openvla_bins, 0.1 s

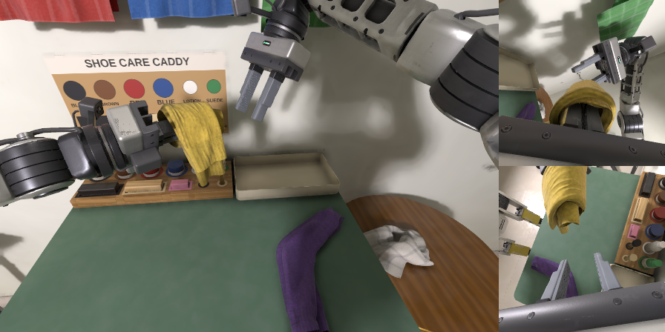R 2 -103 435, -41 87 28, -58 -48 65, 40. L -82 -70 387, 81 -35 47, 34 -38 -86, 4. Base. Head -8 36. Camera 1266, 0 -81 -59

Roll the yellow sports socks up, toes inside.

128 128 128 128 128 128 92 128 128 128 106 137 115 9 128 128 128 128 128
